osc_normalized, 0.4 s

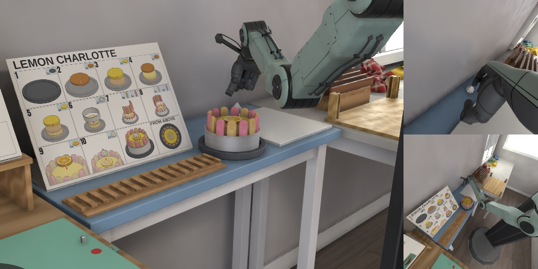R 45 -812 71, 27 -19 -94, -60 -80 -1, 26, tips 22 25 128, 22 87 130, 8 53 89, -13 48 80. Base. Camera 590 749 486, -26 -91 -32, -96 27 2

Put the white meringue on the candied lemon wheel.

[-0.081, -0.213, -0.148, -0.021, -0.022, -0.084, 0.54, 0.000, 0.000, 0.000, 0.000, 0.000, 0.000, 0.000, 0.000, 0.000, 0.000, 0.000, 0.000, 0.000, 0.000, 0.000]
